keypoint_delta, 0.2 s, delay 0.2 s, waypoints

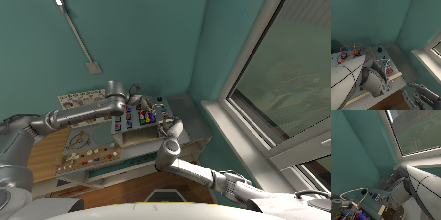R 15 520 378, -43 49 76, 86 -1 50, 10, tips 16 32 134, 17 70 135, 7 47 80, -11 43 71. L -71 476 407, 63 73 -27, 6 -39 -92, 0, tips 17 -40 134, 18 -61 135, 7 -49 68, -11 -46 60. Base. Head 0 49. Camera 1635, 0 75 66, 100 0 0

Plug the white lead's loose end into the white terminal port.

R500499500505502501497502497t500500500i500500500m500500500r500500500 L499469482475529524479521536t503474488i504526487m500500500r500500500 B500500500 E499500
